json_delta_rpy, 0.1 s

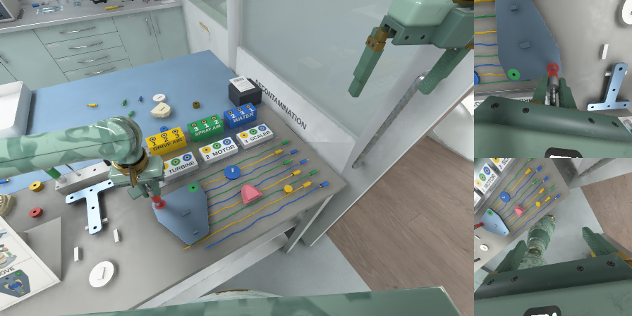R 387 -276 407, 0 0 -100, 0 -100 0, 110. L 396 212 98, -2 0 -100, -12 99 0, 21. Base. Head -4 51. Camera 107 -5 592, 62 -4 -78, -6 -100 0

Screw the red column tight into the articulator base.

{"left": {"position": {"x": 0.0, "y": -0.1, "z": 0.0}, "rotation": {"roll": 0.3, "pitch": 0.0, "yaw": -12.2}, "grip": 0.14}}
